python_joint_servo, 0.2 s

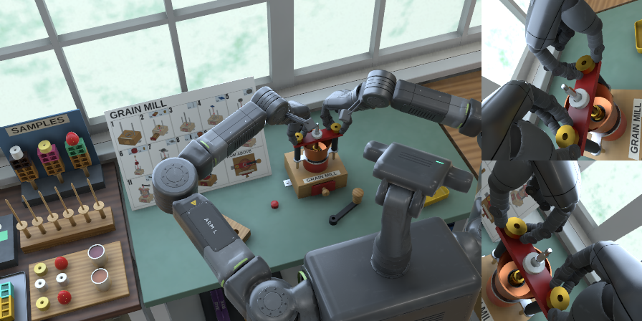R joints 92 40 -76 99 72 -70 31, 550 -112 193, 0 1 -100, 87 49 0, 20, tips 12 28 124, 24 61 125, 6 64 125, -10 42 56, -22 42 51. L joints 105 25 -96 87 92 -54 14, 551 -5 194, 0 0 -100, -64 77 0, 20, tips 18 -28 125, 24 -64 127, 5 -63 125, -10 -41 57, -22 -41 52. Torso joints 254. Base. Camera -462 348 1387, 63 -12 -77, -26 -96 -7
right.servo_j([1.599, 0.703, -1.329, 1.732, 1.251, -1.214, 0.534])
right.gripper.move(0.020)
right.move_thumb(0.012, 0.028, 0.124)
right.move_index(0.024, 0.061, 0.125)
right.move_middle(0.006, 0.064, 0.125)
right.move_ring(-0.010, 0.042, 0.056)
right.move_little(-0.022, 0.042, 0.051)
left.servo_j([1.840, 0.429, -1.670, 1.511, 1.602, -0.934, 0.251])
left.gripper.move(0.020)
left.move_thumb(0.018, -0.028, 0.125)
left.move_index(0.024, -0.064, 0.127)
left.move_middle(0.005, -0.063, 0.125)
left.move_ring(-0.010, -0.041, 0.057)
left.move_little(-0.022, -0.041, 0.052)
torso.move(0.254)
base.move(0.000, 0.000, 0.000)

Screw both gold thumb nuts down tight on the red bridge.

right.servo_j([1.626, 0.657, -1.377, 1.775, 1.087, -1.355, 0.922])
right.gripper.move(0.005)
right.move_thumb(0.018, 0.052, 0.116)
right.move_index(0.022, 0.049, 0.121)
right.move_middle(0.006, 0.053, 0.120)
right.move_ring(-0.010, 0.043, 0.056)
right.move_little(-0.021, 0.042, 0.051)
left.servo_j([1.752, 0.409, -1.569, 1.378, 1.819, -1.010, -0.260])
left.gripper.move(0.005)
left.move_thumb(0.016, -0.054, 0.116)
left.move_index(0.021, -0.046, 0.120)
left.move_middle(0.006, -0.053, 0.120)
left.move_ring(-0.010, -0.043, 0.056)
left.move_little(-0.021, -0.041, 0.051)
torso.move(0.257)
